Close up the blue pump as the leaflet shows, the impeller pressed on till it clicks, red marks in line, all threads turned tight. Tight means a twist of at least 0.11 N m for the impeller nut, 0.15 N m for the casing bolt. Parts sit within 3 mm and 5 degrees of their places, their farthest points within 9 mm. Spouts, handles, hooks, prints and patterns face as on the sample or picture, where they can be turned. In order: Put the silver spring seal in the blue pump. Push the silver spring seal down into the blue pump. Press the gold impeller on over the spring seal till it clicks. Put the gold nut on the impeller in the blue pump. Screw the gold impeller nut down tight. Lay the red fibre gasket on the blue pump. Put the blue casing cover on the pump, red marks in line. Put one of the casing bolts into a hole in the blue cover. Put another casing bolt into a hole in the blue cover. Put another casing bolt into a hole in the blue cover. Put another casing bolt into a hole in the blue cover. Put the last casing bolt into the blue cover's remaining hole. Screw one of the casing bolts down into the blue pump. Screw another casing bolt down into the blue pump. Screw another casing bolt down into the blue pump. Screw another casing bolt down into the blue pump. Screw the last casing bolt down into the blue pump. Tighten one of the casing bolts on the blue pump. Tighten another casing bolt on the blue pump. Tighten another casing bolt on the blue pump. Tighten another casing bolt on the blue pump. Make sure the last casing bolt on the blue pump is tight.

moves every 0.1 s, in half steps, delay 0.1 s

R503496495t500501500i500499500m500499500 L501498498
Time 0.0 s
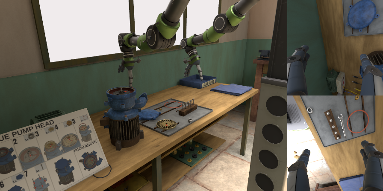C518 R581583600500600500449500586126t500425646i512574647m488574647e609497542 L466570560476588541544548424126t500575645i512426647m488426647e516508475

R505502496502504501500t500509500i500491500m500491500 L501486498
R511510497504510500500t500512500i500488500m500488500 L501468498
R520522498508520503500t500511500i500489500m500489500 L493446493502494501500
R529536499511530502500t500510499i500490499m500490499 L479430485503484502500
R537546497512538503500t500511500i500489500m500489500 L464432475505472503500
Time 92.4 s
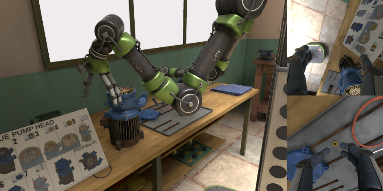C518 R522634606505600500597495524026t500478646i512521646m488521646e602566555 L457555417500600500416500554126t500575645i512426647m488426647e531561422

R502528501502534501500
R501532498502528501500
R502534501
R503530499
R502520501
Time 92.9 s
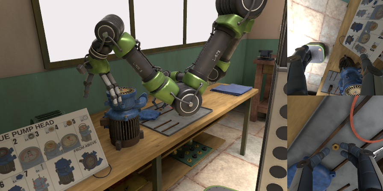C518 R522640606504600500600496503026t500478646i512521646m488521646e603567553 L458555417500600500416500554126t500575645i512426647m488426647e531561422

hold
hold
hold
R503500499t500504500i500496500m500496500
R503498499i500495500
Rt500505500m500495500
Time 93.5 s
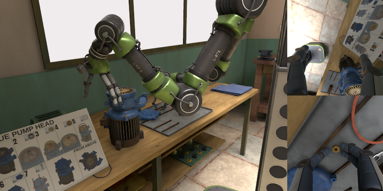C518 R522642606504600500600496503023t500480645i512519646m488519646e603567553 L458555417500600500416500554126t500575645i512426647m488426647e531561422

Rt500505500i500495500m500495500
Rt500504500i500495500m500495500
Rt500505500i500495500m500495500
Rt500499500i500499500m500495500
Rt500499500i500501500m500495500
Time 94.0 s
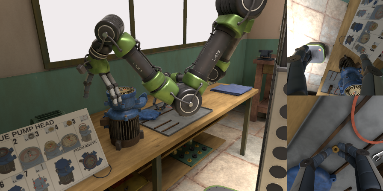C518 R522642606504600500600496503011t500485646i512514647m488513647e603567553 L458555417500600500416500554126t500575645i512426647m488426647e531561422

Rt500504499i500497499m500498499
Rt500511496i500492497m500495497
Rt500512496i500491497m500494497
Rt500511496i500490497m500492497
Rt500511495m500493497
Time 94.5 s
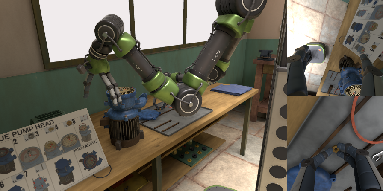C518 R522642606504600500600496503007t500487645i512513646m488510646e603567553 L457555417500600500416500554126t500575645i512426647m488426647e531561422

R503498499t500506498i500495498m500497499
R503486499t500504499i500496499m500499500
R503472499
R502464501
R502466501t500503499m500496499
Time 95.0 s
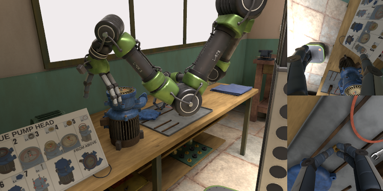C518 R522639606504600500600496503005t500489644i512512647m488511646e604567553 L457555417500600500416500554126t500575645i512426647m488426647e531561422

R503476499t500503499
Ri500496498
hold
R502498501
hold
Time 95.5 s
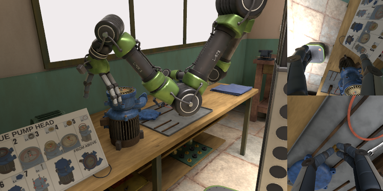C518 R522636606504600500600496503004t500489644i512512647m488510647e604568553 L457555417500600500416500554126t500575645i512426647m488426647e531561422

hold
hold
R503506499
R503514499
R503520499
R502524501
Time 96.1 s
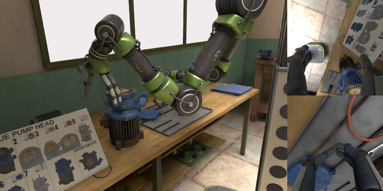C518 R522638606504600500600496503004t500489644i512512646m488510647e604567553 L458555417500600500416500554126t500575645i512426647m488426647e531561422

R502522501
R502518501
hold
hold
R503504499i500496499
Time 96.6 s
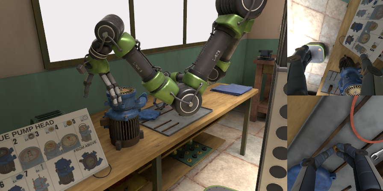C518 R522641606504600500600496503004t500489644i512511646m488510646e603567553 L458555417500600500416500554126t500575645i512426647m488426647e531561422

hold
hold
R502498501t500504499
hold
hold
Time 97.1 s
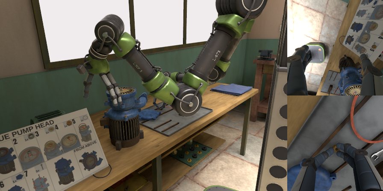C518 R522641606504600500600496503004t500489645i512511647m488510647e603567553 L457555417500600500416500554126t500575645i512426647m488426647e531561422

hold
R503500499t500503499m500497499
Rt500501499i500498499m500499499
Rt500499500i500501500m500501500
Rt500498500i500502500m500502500
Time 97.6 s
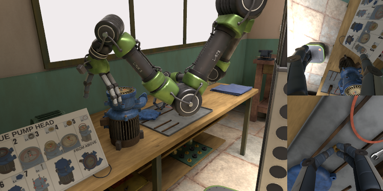C518 R522641606504600500600496503005t500489645i512512647m488510646e603567553 L458555417500600500416500554126t500575645i512426647m488426647e531561422

Rt500497500i500504500m500504500
Rt500496500i500505500m500505500
Rt500490500i500509500m500510500
Rt500491501
hold
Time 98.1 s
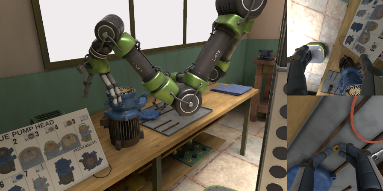C518 R522641606504600500600496503022t500480645i512520647m488519646e603567553 L457555417500600500416500554126t500575645i512426647m488426647e531561422

hold
hold
Rt500499500
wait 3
R503490499
R503480499
R503474499
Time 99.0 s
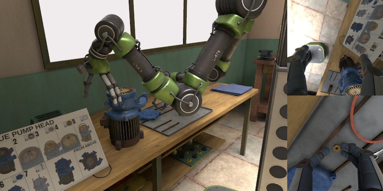C518 R522640606504600500600496503028t500477646i512522647m488522647e603567553 L457555417500600500416500554126t500575645i512426647m488426647e531561422

R503474499
R503480499
hold
hold
hold
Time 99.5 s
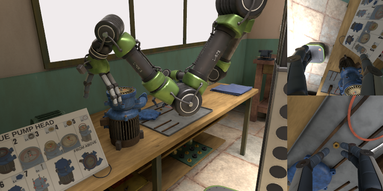C518 R522636606504600500600496503028t500477646i512522647m488522647e604567553 L457555417500600500416500554126t500575645i512426647m488426647e531561422

hold
Rt500495502i500505502m500506502
Rt500479504i500520504m500521504
Rt500466503i500536503m500536503
Rt500458499i500540499m500540499
Ri500535496m500534496
Rt500479496m500521496
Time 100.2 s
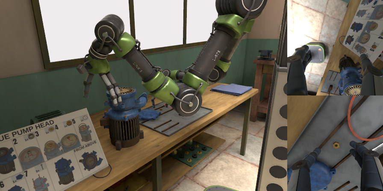C518 R522636606504600500600496503102t500439649i512559650m488559650e604567553 L457555417500600500416500554126t500575645i512426647m488426647e531561422

hold
hold
Rt500501499i500498499m500498499
Rt500511500i500490500m500489500
Rt500511500i500489500m500489500
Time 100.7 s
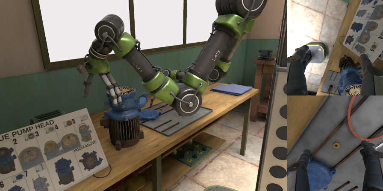C518 R522636606504600500600496503124t500429646i512570647m488569647e604567553 L457555417500600500416500554126t500575645i512426647m488426647e531561422

Rt500511500i500489500m500489500
Rt500510499i500490499m500489499
Rt500511499i500490499m500489499
Rt500511500i500489500m500489500
Rt500512499i500488499m500487497
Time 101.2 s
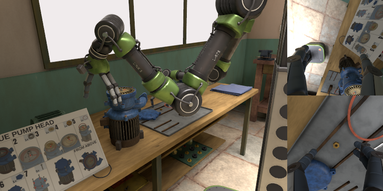C518 R522636606504600500600496503089t500447645i512553646m488552646e604567553 L457555417500600500416500554126t500575645i512426647m488426647e531561422

Rt500513494i500488495m500487493
Rt500512491i500488491m500487489
Rt500513485i500487485m500487487
Rt500512489i500488489m500489491
Rt500511493i500489493m500490495
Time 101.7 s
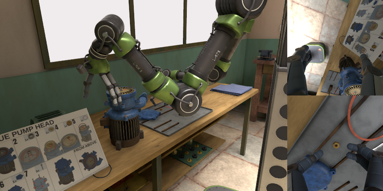C518 R522636606504600500600496503048t500467632i512532633m488531633e604567553 L457555417500600500416500554126t500575645i512426647m488426647e531561422

Rt500510497i500490497m500491498
Rt500506499i500494499m500494499
Rt500505500i500495500m500495500
Rt500503499i500498499m500498499
Rt500501500i500498500m500499500
Rt500503499i500497499m500497499
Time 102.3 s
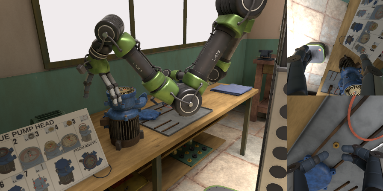C518 R522636606504600500600496503025t500478629i512521630m488520630e604567553 L457555417500600500416500554126t500575645i512426647m488426647e531561422

Rt500501500i500499500m500499500
hold
Rm500501500
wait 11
R502502501
R503506499
R503512499
R504514500499500502500
R504516500
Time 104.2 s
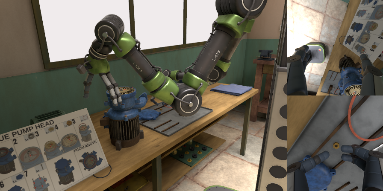C518 R522638606504600500600496503026t500478629i512521630m488521630e604567553 L457555417500600500416500554126t500575645i512426647m488426647e531561422

R504516500
R504516500501498503500
R504516500
R504516500
R503514499
